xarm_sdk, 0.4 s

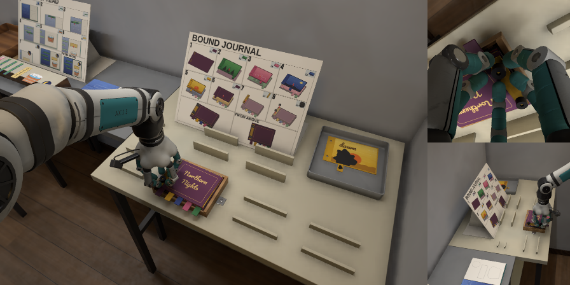R 531 374 53, 0 0 -100, 88 48 1, 28, tips 0 -22 146, 21 -7 147, 13 18 147, -13 18 147, -21 -7 146. Base. Camera 346 -121 703, 41 56 -72, 78 -62 -3
arm.set_servo_cartesian([530.9, 374.2, 53.1, 179.7, 0.0, 118.5])
arm.set_gripper_position(149)
arm.move_thumb(0.0, -21.6, 146.3)
arm.move_index(20.5, -7.1, 146.5)
arm.move_middle(12.7, 17.7, 146.7)
arm.move_ring(-12.9, 18.2, 146.7)
arm.move_little(-20.6, -6.7, 146.1)
base.move(0.0, 0.0, 0.0)

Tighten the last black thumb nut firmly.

arm.set_servo_cartesian([530.9, 375.1, 52.6, 180.2, 0.2, 166.4])
arm.move_thumb(0.0, -21.3, 146.3)
arm.move_index(20.7, -7.0, 146.5)
arm.move_middle(12.5, 17.7, 146.7)
arm.move_ring(-12.9, 18.6, 146.4)
arm.move_little(-20.0, -6.3, 146.0)
